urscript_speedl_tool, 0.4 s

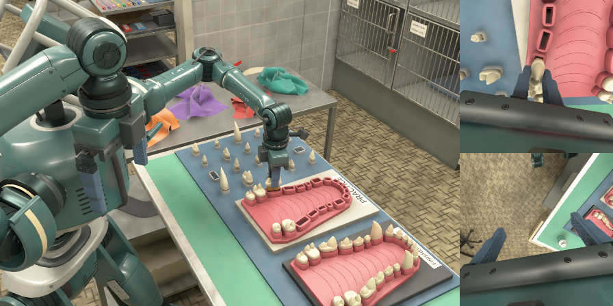R -168 433 564, 0 100 0, 35 0 94, 110. L 113 824 1063, 0 100 1, 17 1 -98, 20. Base. Camera 910, -1 57 82, 100 1 0

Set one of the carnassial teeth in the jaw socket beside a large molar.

speedl(in_tool([0.000, 0.000, 0.000, 0.00, 0.00, 0.00]), a=5) # right
rq_move(0) # right
speedl(in_tool([-0.001, 0.002, 0.044, -0.01, 0.01, -0.01]), a=5) # left
rq_move(254) # left
set_base([0.000, 0.000, 0.000])
